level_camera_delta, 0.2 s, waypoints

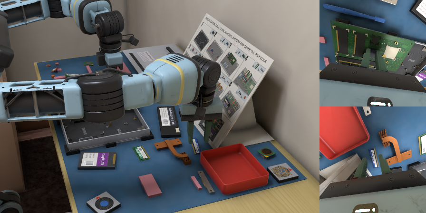R 113 691 1022, -1 100 1, -99 -1 -12, 34. L -150 656 1285, 0 100 1, 34 1 -94, 15. Base. Camera 734, 0 50 87, 100 -1 0

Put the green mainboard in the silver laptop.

R500500500 L500510470500501501485 B500500500
